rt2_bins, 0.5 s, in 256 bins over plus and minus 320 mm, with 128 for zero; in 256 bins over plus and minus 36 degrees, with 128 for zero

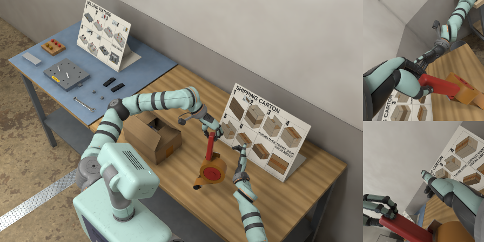R 527 18 320, 2 95 31, 98 5 -21, 0, tips 54 81 67, 19 68 88, 4 71 94. L 499 83 368, 0 0 -100, -42 91 -1, 16, tips 12 -25 104, 18 -54 106, 2 -54 105. Base. Camera -323 -650 1643, 46 51 -73, 70 -71 -5

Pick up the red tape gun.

0 128 133 128 128 128 128 255 128 128 128 128 128 128 128 128 128 128 128 128 128 128 128 252 128 128 128 128 128 128 128 128 128 128 128 128
